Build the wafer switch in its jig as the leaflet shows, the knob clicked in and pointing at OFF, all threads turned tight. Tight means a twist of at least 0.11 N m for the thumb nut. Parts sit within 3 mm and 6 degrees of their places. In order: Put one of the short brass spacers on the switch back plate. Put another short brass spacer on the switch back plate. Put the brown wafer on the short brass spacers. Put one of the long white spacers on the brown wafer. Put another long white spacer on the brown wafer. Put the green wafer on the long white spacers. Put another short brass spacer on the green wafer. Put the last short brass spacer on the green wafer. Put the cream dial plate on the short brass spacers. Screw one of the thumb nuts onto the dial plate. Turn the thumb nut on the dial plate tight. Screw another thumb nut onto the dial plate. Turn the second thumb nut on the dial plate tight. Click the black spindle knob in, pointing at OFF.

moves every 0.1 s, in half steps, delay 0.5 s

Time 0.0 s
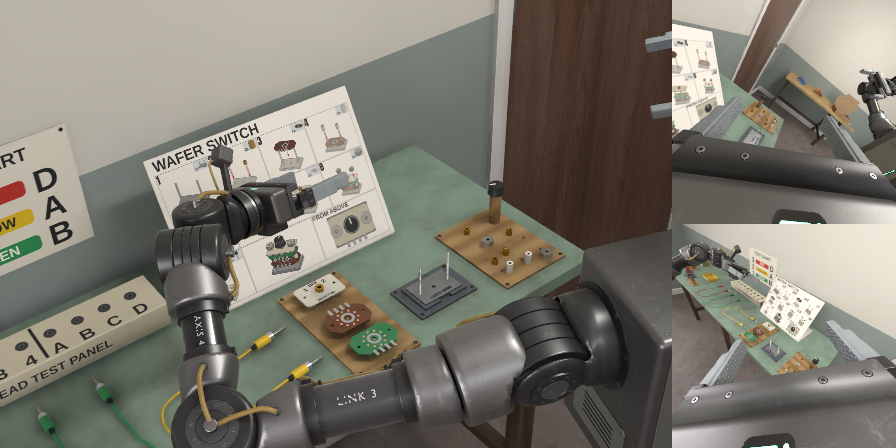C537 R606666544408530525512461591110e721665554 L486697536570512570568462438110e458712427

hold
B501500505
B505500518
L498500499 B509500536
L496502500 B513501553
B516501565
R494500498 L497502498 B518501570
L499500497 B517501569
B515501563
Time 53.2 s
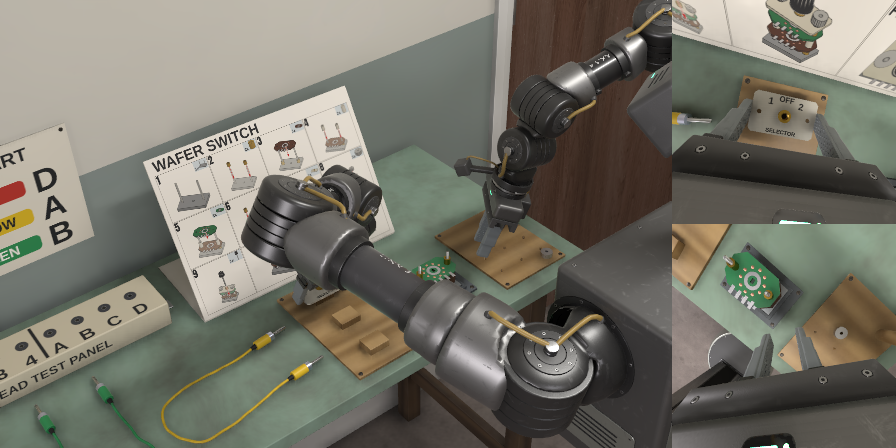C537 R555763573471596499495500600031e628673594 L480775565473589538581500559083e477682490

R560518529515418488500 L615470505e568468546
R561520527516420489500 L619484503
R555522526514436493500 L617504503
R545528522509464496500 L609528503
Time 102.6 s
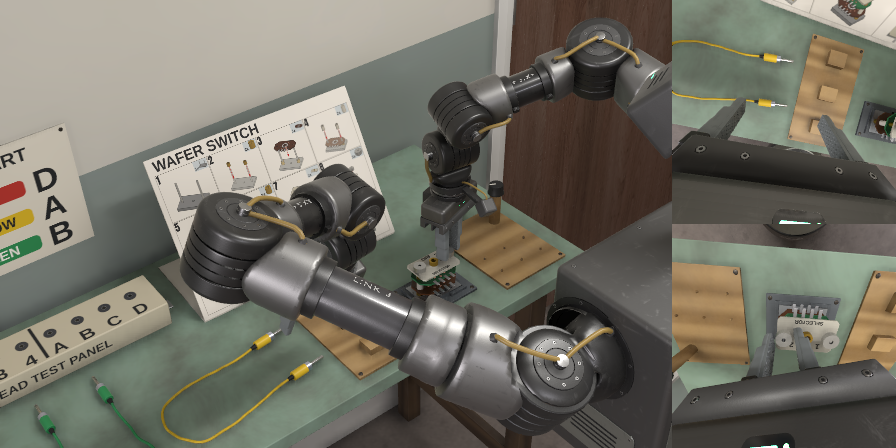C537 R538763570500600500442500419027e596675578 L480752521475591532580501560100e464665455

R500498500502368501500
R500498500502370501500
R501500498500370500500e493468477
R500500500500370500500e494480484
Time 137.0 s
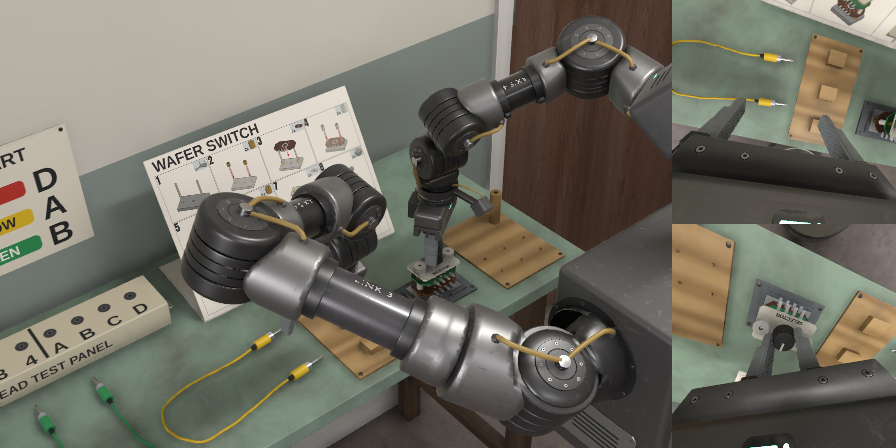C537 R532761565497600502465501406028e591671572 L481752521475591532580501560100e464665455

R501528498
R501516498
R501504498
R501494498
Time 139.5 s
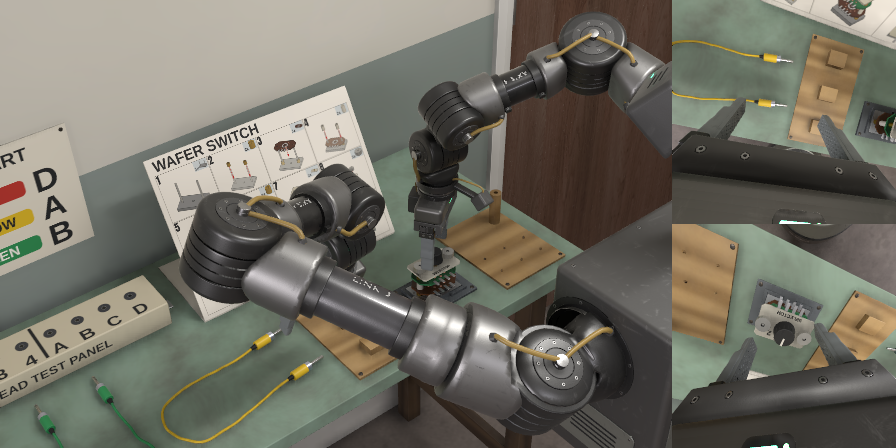C537 R532757565497600502466501406080e592670572 L480752521475591532580500560100e464665455

R544474509512492522500
R532482506509494515500
R517492504505496508500
hold
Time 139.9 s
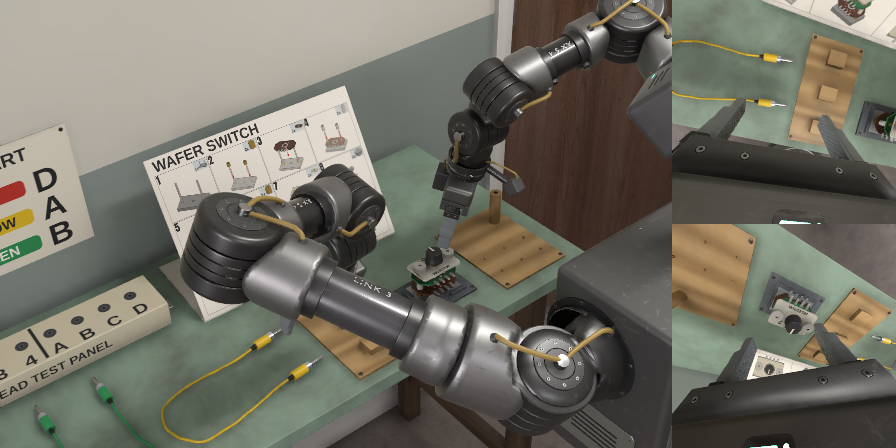C537 R539746567478597511473505404080e606660579 L480752521475591532580500560100e464665455

R500500500
hold
hold
hold
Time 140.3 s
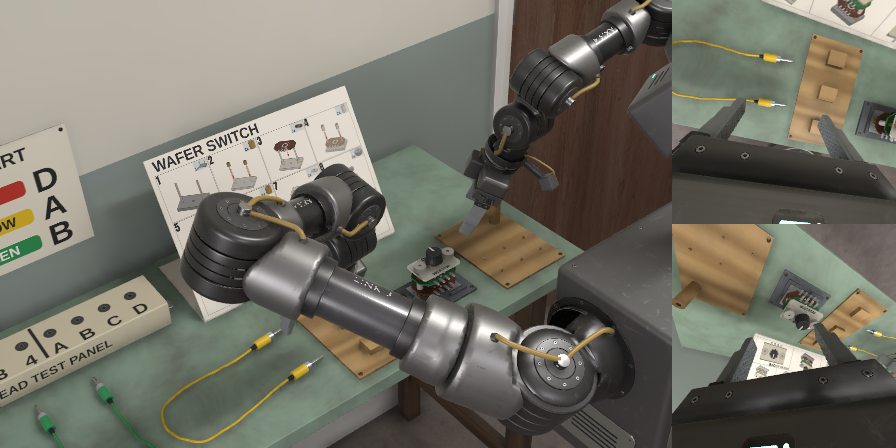C537 R547742569464592517477509403080e621657585 L481752521475591532580501560100e464665455

hold
hold
hold
hold
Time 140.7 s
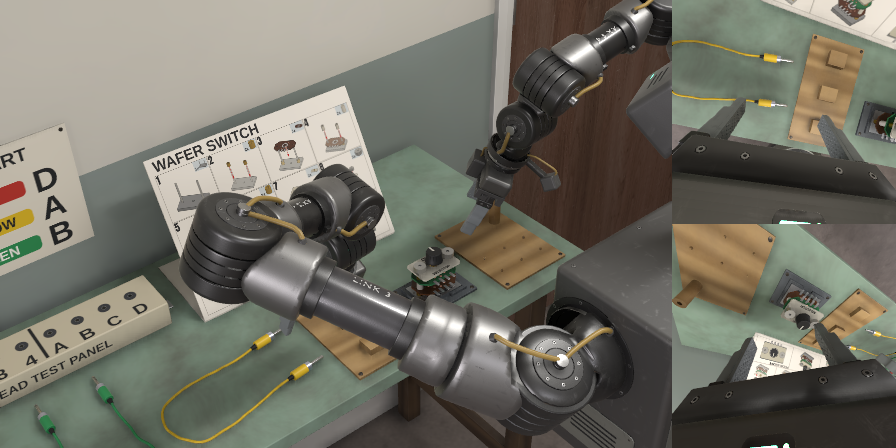C537 R547741569464592517477509403080e622657585 L480752521475591532580500560100e464665455

hold
hold
hold
hold
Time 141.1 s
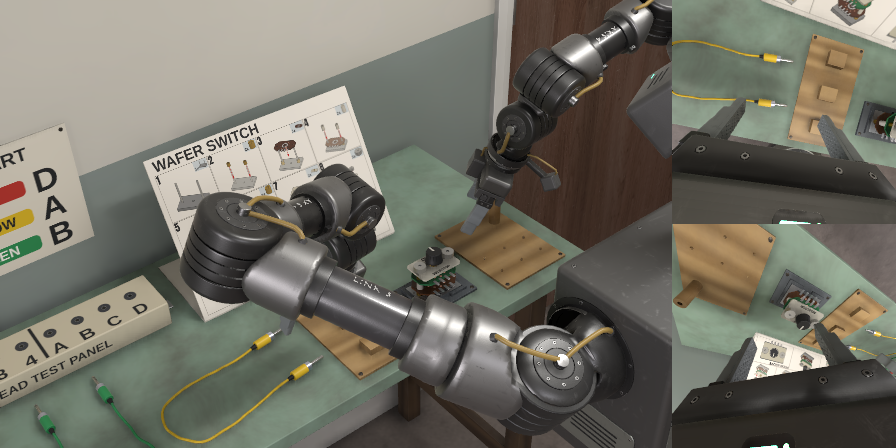C537 R547741569464592517477509403080e622657585 L480752521475591532580501560100e464665455

hold
hold
hold
hold
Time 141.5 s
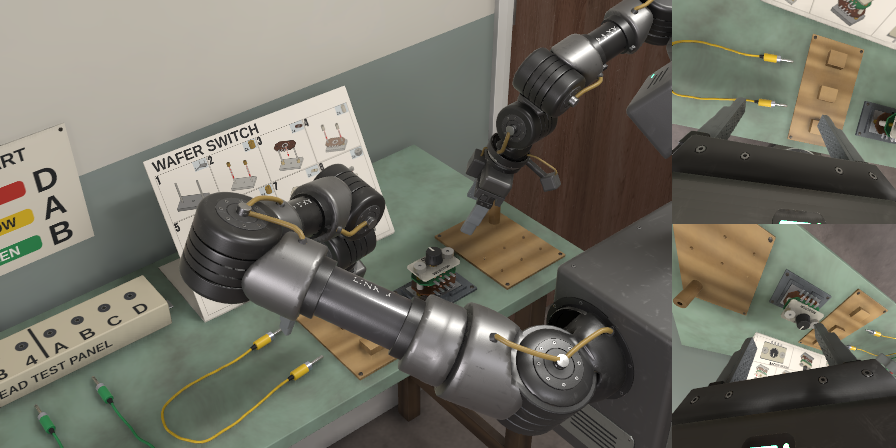C537 R547741569464592517477509403080e622657585 L480752521475591532580501560100e464665455

done
